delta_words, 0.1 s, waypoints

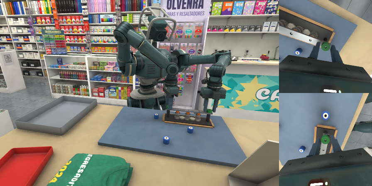R 169 352 742, 0 100 0, -18 0 98, 34. L 379 352 697, 1 100 0, 100 -1 -6, 36. Base. Camera 454, 0 35 94, 100 -1 0

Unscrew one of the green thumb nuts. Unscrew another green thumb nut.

R right 0 tipaway 0 close 32 L right 1 tipaway 0 close 36 B500500500
